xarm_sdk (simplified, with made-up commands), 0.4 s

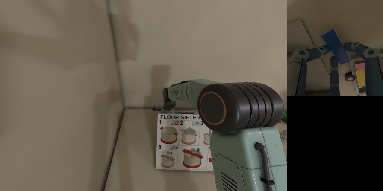R 506 59 54, -4 -1 -100, 69 -73 -2, 28, tips 0 -20 145, 25 14 147, -16 7 145. Base. Camera 63 210 628, 80 0 -60, 0 -100 0
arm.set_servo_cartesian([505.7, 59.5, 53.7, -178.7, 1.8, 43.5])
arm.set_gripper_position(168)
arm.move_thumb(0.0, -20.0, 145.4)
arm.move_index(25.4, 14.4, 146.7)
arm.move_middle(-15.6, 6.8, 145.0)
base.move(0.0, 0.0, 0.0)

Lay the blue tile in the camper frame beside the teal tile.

arm.set_servo_cartesian([527.6, 28.5, 79.1, -184.0, -1.2, 69.1])
arm.set_gripper_position(81)
arm.move_thumb(0.0, -18.0, 144.8)
arm.move_index(18.3, 10.9, 143.9)
arm.move_middle(-9.6, 6.8, 144.0)
